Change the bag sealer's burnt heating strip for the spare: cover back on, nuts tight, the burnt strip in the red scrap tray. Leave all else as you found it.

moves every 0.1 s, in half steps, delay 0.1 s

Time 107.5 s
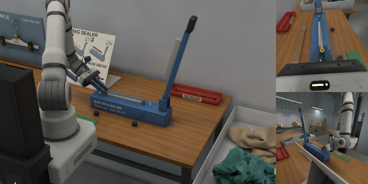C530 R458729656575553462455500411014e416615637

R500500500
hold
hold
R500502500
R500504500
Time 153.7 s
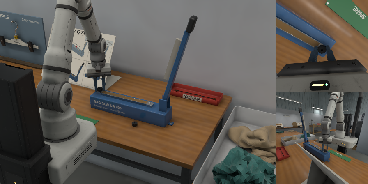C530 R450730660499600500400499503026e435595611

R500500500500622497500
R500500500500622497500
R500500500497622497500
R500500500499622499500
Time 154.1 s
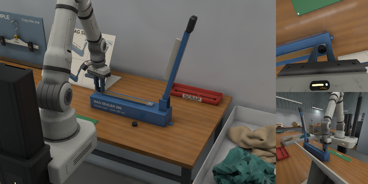C530 R450731660499600500436499577026e435595611

R500500500499622499500
R500500500500622497500
R500500500498622496500
R500500500499606499500
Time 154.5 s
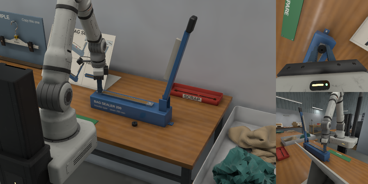C530 R450731660500600500515500599025e435595611

R500500500499576499500
R500500500499552499500
R500500500499544499500
R500500500500498500490
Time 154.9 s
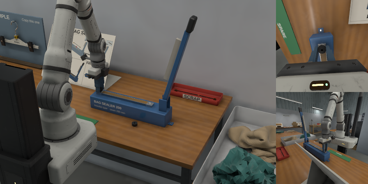C530 R450731660500600500554500584024e435595611

hold
hold
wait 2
R500500500500498500518
hold
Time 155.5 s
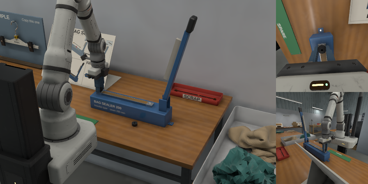C530 R450731660500600500549500587024e435595611

hold
hold
R500498500500498500500
R500478500500490500500
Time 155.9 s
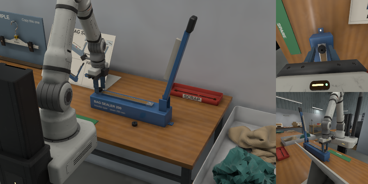C530 R450731660500600500548500588042e435595611

R501452499500478500500
R519442480501456501500
R544454450500436503500
R570476425500422503500
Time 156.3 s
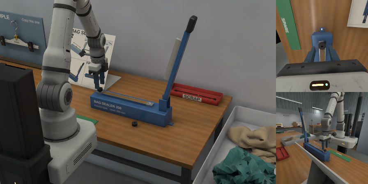C530 R451723659500600500534500594042e434591605

R580494414499418501500
R584504406500416500500
R584508404500416500500
R587508404500414500500
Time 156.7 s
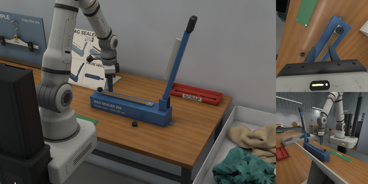C530 R468721641499600501472499596042e441587593

R586510405500414500500
R583524411500418500500
R578542419500422500500
R560566441499438499500
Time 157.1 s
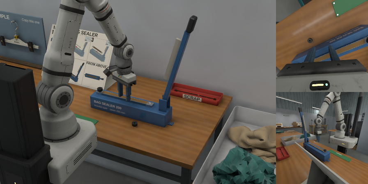C530 R486724622499600501424499565042e451589588

R538582468499456499500
R519582485499472499500
R512568492499482499500
R507542496501490499500
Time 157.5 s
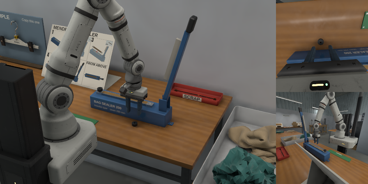C530 R493739616499600500409499540042e465597594

R503518497501496499500
hold
hold
hold
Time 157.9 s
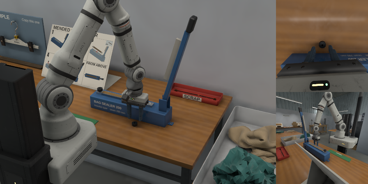C530 R494743616500600500407500538042e467598595

hold
R499518499500502500500
R496536499
R496544499
R499534499499502499500
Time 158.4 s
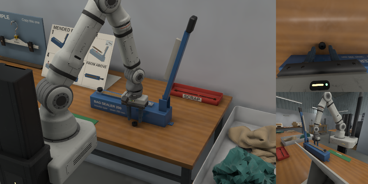C530 R493748615500600500408500538042e470602598

R499518499
R500506500500500500500
hold
hold
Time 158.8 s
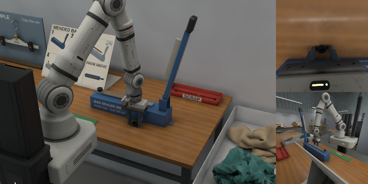C530 R493751615500600500408500539042e472604599

hold
hold
R500500500500500500475
hold
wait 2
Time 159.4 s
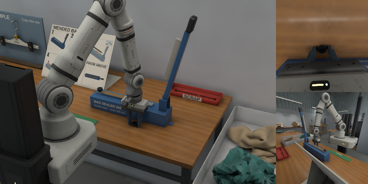C530 R493751615500600500408500539029e472604599

hold
hold
R500494500500498500500
R500470500500490500490
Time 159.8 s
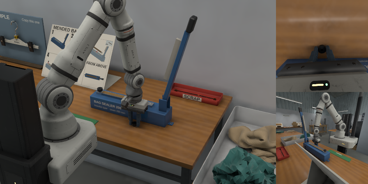C530 R493751615500600500408500539025e472604599

R500438500500480500500
R500406500500470500500
R503390503500462500500
R515390514500448500500
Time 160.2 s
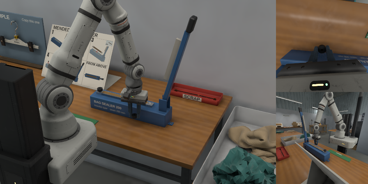C530 R493735616500600500402500520025e460593590

R532404530499436501500
R553438552500426503500
R569476567500422503500
R567506563501428501500
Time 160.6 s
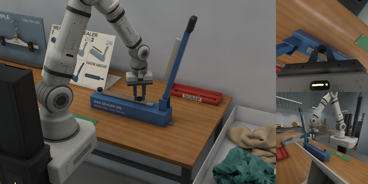C530 R502721624500600500404499472025e456591588

R555522546500442500500
R535530521501464499500
R517532505501482499500
R507522498
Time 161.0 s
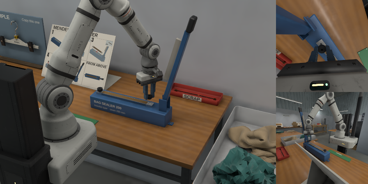C530 R510726631500600500416500445025e464596594

hold
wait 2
R499502499
R500504497
R500508497
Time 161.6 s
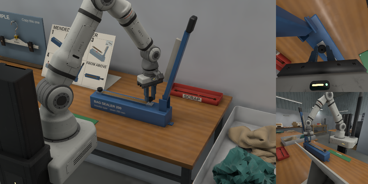C530 R510727630500600500416500445025e464597595

R501508499
R500508500
R500508500
R499508499
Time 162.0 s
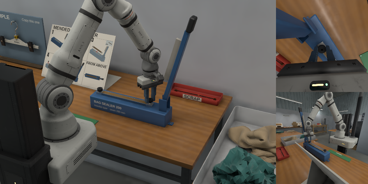C530 R511729630500600500416500445025e465598595

hold
hold
hold
R500502500500508500500
R501502499500548500500
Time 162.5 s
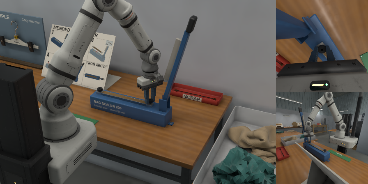C530 R511730630500600500415500447025e466598595

R501502499500594500500
R501502499499624499500
R500502497499630499500
R500502497499630499500
